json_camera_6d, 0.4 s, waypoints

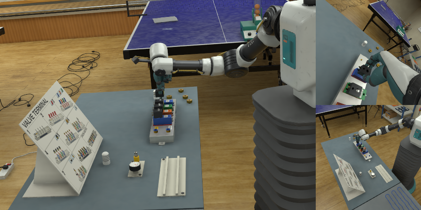R 12 -65 2030, 8 93 36, 7 -37 93, 22, tips 15 27 124, 24 64 125, 6 64 125, -10 43 56, -22 41 51. Base. Camera 795, -9 -93 -36
{"arm": {"position": [0.012, -0.065, 2.030], "rotation": [-0.994, 0.044, 0.097, 0.074, -0.366, 0.928], "gripper": 0.022, "thumb": [0.015, 0.027, 0.124], "index": [0.024, 0.064, 0.125], "middle": [0.006, 0.064, 0.125], "ring": [-0.010, 0.043, 0.056], "little": [-0.022, 0.041, 0.051]}, "base": [0.000, 0.000, 0.000]}

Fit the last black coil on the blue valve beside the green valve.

{"arm": {"position": [0.012, -0.062, 2.031], "rotation": [-0.994, 0.045, 0.098, 0.075, -0.366, 0.928], "gripper": 0.007, "thumb": [0.020, 0.061, 0.110], "index": [0.021, 0.046, 0.119], "middle": [0.005, 0.047, 0.118], "ring": [-0.010, 0.043, 0.055], "little": [-0.021, 0.041, 0.052]}, "base": [0.000, 0.001, 0.000]}
